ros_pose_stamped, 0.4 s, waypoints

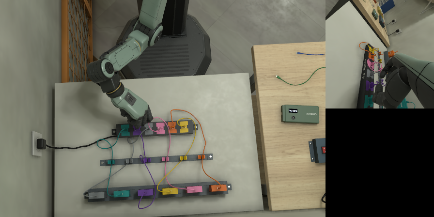R 552 -145 938, 42 -11 -90, 46 88 11, 10, tips 22 36 128, 23 77 130, 8 52 90, -14 48 80. Base. Camera 780 -59 2269, -20 1 -98, 6 100 0
pose: {position: {x: 0.5519, y: -0.1446, z: 0.9385}, orientation: {x: 0.241, y: 0.945, z: 0.000, w: 0.221}}
gripper: {position: 0.0097}
thumb: {thumb_x: 0.0219, thumb_y: 0.0356, thumb_z: 0.1284}
index: {index_x: 0.0234, index_y: 0.0766, index_z: 0.1304}
middle: {middle_x: 0.0083, middle_y: 0.0523, middle_z: 0.0895}
ring: {ring_x: -0.0137, ring_y: 0.0480, ring_z: 0.0796}
base: {forward: 0.0000, left: 0.0000, turn_left: 0.000}

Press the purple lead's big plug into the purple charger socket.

pose: {position: {x: 0.5468, y: -0.1383, z: 0.9272}, orientation: {x: 0.246, y: 0.947, z: 0.001, w: 0.208}}
gripper: {position: 0.0095}
thumb: {thumb_x: 0.0219, thumb_y: 0.0359, thumb_z: 0.1283}
index: {index_x: 0.0233, index_y: 0.0764, index_z: 0.1304}
middle: {middle_x: 0.0083, middle_y: 0.0524, middle_z: 0.0897}
ring: {ring_x: -0.0137, ring_y: 0.0485, ring_z: 0.0791}
base: {forward: -0.0002, left: 0.0000, turn_left: 0.000}
